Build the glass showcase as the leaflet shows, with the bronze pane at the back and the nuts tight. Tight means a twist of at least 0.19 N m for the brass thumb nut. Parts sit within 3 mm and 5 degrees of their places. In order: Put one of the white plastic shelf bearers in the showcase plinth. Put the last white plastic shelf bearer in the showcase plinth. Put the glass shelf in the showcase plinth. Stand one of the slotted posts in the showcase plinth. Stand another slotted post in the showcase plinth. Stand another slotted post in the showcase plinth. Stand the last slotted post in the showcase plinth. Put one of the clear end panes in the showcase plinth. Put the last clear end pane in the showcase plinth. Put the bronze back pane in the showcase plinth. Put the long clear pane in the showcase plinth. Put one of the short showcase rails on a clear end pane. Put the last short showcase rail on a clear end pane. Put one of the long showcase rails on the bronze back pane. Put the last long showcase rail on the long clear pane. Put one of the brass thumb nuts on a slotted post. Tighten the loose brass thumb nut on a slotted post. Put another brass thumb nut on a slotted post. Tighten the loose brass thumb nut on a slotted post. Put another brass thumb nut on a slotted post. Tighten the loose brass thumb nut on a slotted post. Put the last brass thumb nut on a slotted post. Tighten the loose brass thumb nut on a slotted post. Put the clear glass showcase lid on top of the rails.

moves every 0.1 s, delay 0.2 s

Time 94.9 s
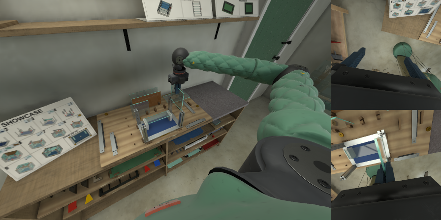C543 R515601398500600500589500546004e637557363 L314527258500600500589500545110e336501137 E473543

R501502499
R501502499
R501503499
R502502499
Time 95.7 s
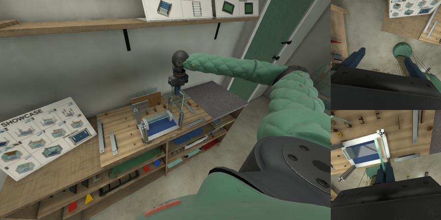C543 R516604397500600500589500546004e637558363 L314527258500600500589500545110e336501137 E473543

R501504500
R501511500
R501517499
R502519499
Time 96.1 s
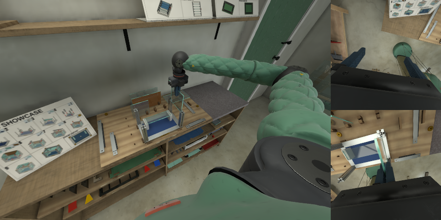C543 R516606398500600500589500546004e637558363 L314527258500600500589500545110e336501137 E473543

R502520499
R501520499
R501520499
R501520499e495505503
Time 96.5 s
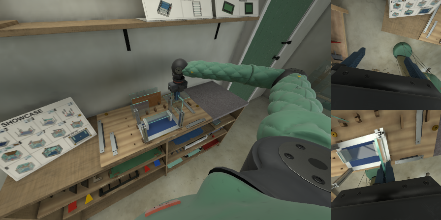C543 R516615398500600500589500546004e637561362 L314527258500600500589500545110e336501137 E473543

R501520499e496503503
R501519500
R501520499
R501520499
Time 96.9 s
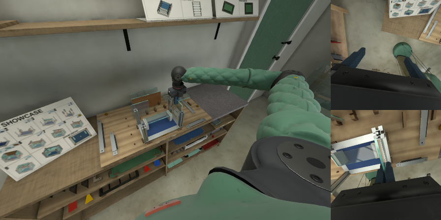C543 R516625398500600500589500546004e637563362 L314527258500600500589500545110e336501137 E473543

R501519499
R501517499
R501513499
R501508500
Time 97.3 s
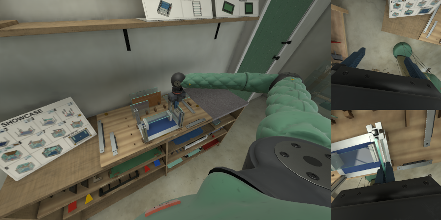C543 R516634397500600500589500546004e637566362 L314527258500600500589500545110e336501137 E473543

hold
hold
R501499499
hold
R501500499500500500518
